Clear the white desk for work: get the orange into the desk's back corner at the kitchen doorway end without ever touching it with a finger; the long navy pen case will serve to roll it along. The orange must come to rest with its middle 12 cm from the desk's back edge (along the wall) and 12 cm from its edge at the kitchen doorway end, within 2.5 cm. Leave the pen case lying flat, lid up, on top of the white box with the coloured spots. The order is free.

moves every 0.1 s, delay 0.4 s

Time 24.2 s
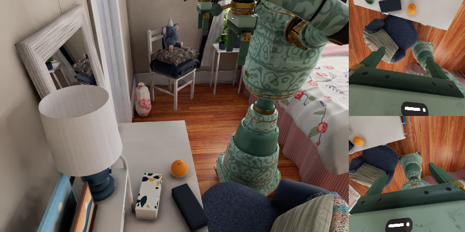C534 R533573533500600500490500600110e551520603 L549566429501600501490500600110e613536408

hold
R500501500 L500501500
R500504500e499504500 L500504500e500503500
R500508500e499508500 L500508500e500507500
R500513500e498512500 L500512500e500511500
R500516500e497516501 L500516500e500515500
R500520501e496519501 L500520500e500518499
R500523501e495521501 L500524501e500520499
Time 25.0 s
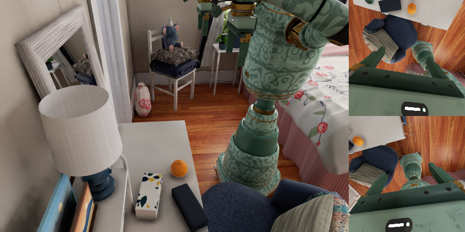C534 R532575533501600500490500600110e551521602 L549568429501600501490499600110e613537408

R500525500e494522501 L500525501e500520499
R501523500e495522501 L500522500e500518499
R500521500e495521501 L500521500e500518500
R500522501500500499500e494522501 L501522500500500499500e500519500
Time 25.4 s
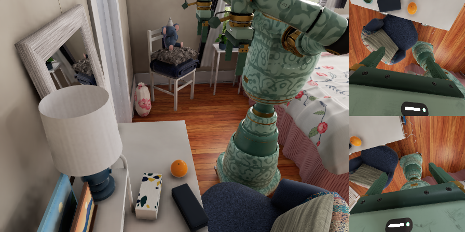C534 R532583533500600500490500600110e550528603 L549575429501600501490499600110e613543408

R500523501e494522501 L500522500e500518500
R500522500e494522501 L500522500e500518500
R500522500e494522501 L500523500e500519500
R501522500e493523501 L498525500500500499500e496521499
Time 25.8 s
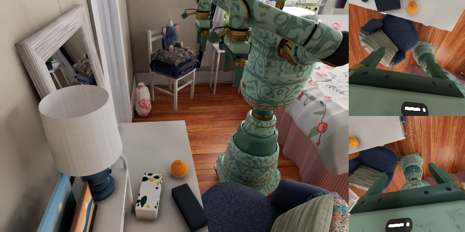C534 R532593532501600500490500600110e548537603 L548586429501600501490499600110e614551408

R500520500e493521501 L495525500500500498500e493521499
R500518500e494519501 L495523500e492519500
R500520500e494520501 L494526500500500498500e492521500
R501522501e493522501 L494529500500500497500e490524499
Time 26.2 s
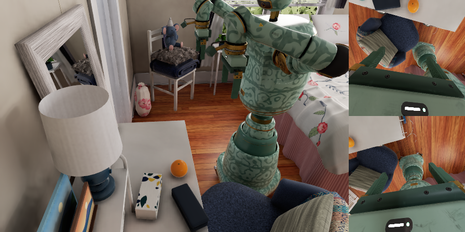C534 R532603533501600500490500600110e545547604 L548596428502600501490499600110e614560407

R500521501e492522501 L493529499e489524499
R500519500e493520500 L494526499501500498500e491522499
R501519500e493520500 L495525500501500498500e491521499
R501519500e493520500 L495525500500500497500e490521499
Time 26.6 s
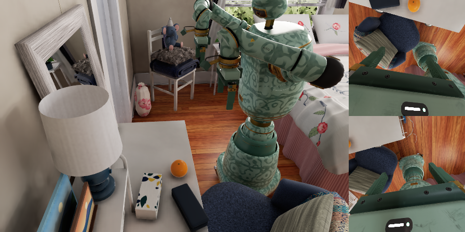C534 R532612532501600500490500600110e542555604 L546607428505600501490500600110e610568407

R500519500e493520500 L494526500e490521499
R500520501e492521500 L493528499500500497500e489522499
R501519501e492520501 L494527499e489522499
R501518500e493519500 L494525500500500498500e490521499
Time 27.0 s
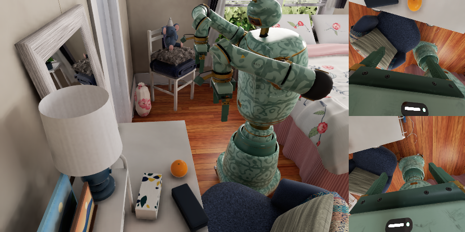C534 R532620532501600500490500600110e539565605 L543619428508600502490499600110e606578407

R501518500e492519500 L494526500501500497500e490521499
R501517500e493519500 L494525499501500497500e490520499
R500519500e492520500 L494527499500500497500e490522499
R501520501e491521500 L494528500500500497500e489524499
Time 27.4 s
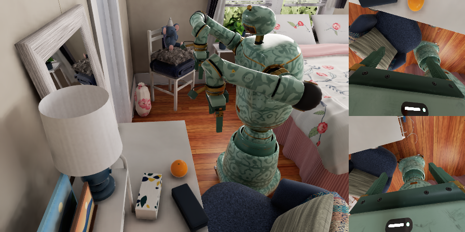C534 R532629533501600500490500600110e536573605 L540631428512599501490500600110e602588406

R501520501e491521500 L493529500500500497500e488524499
R501520500e491521499 L493530499500500497500e488523499
R501519500e491521499 L494529499500500497500e489523499
R501517500e491520499 L494526500501500497500e490523499
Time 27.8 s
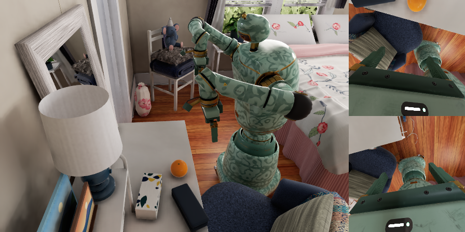C534 R532637532501600500490500599110e533581605 L537642427517599502490500600110e597596406

R502514501e492519499 L495521500e491522499
R502510501500500501500e495513499 L497515500500500499500e493516499
R501506500e497507499 L499510500500500499500e496511499
R502501500
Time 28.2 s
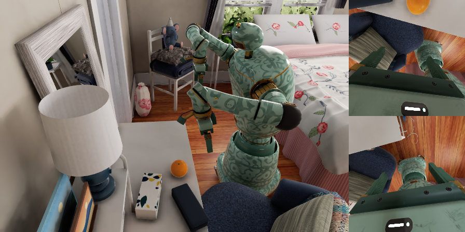C534 R532645532501600500490500600110e529590605 L534655427521598502490500600110e592607406

hold
hold
hold
hold
